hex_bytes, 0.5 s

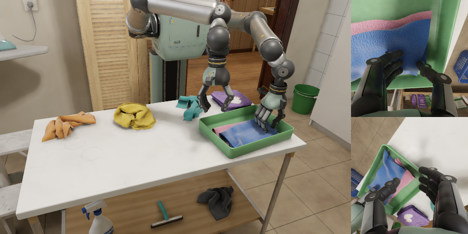R 156 426 793, 5 99 -12, -93 9 35, 41, tips 0 -30 145, 23 28 147, 0 28 147, -23 28 147. L 387 531 843, -1 100 -2, 96 1 28, 27, tips 0 23 145, 23 -22 147, 0 -22 147, -23 -22 147. Base. Camera 1374, 2 51 86, 100 -3 0

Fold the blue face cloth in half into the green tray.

803802801800800800AE68008008008008008008008008008008008007F982C7FC8788077FEBD080082B7FA8007D87FF8007D97FD8007D17FA800800800
